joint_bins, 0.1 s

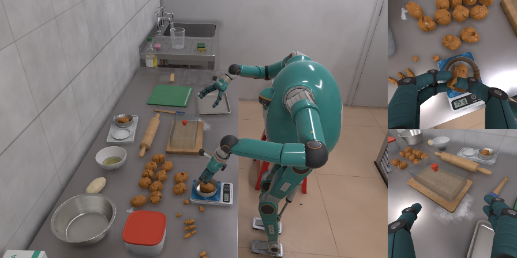R joints 34 51 -26 123 56 -59 99, 478 -113 152, 53 58 -62, 73 -68 -1, 120, tips 0 -69 146, 12 68 147, -12 68 147. L joints -34 85 32 115 -93 57 -89, 345 501 128, 41 -10 -91, -21 -98 0, 3, tips 0 11 129, 12 -9 130, -12 -9 131. Torso joints 484. Base. Camera 117 1502 1078, 22 -80 -56, -96 -26 -1

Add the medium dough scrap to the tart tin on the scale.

128 128 128 128 128 128 128 241 128 128 128 128 128 128 128 128 128 133 140 116 129 129 123 138 3 128 128 128 128 128 128 128 128 128 128 128 128 128
